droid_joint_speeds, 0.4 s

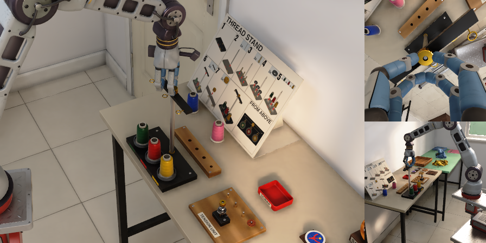R joints 72 25 93 0 62 129, 455 -540 275, 0 -1 -100, -93 36 -1, 19, tips 17 -17 145, 18 18 145, -18 4 140, -18 -4 140. Torso joints 421. Camera -892 -281 1363, 73 -17 -66, -20 -98 3

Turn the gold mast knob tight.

[0.00, 0.00, -0.01, 0.00, 0.01, 0.01, 0.87, -0.003, -0.109, 0.074, 0.000, 0.140, 0.120, 0.000, 0.099, 0.090, 0.000, -0.099, 0.090, 0.000]
